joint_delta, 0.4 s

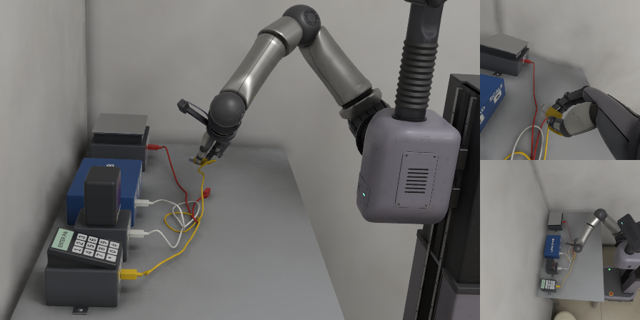R joints 143 15 41 109 111 92 8, 458 -139 122, 42 -17 -89, -43 -90 -3, 12, tips 14 29 103, 20 53 105, 5 53 105, -8 36 47. Torso joints 697. Base. Camera 495 1254 649, -8 -93 -35, -100 6 6

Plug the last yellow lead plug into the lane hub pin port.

R484555473540332368396488t501515494i499490497m499491496r500500500 B500500500
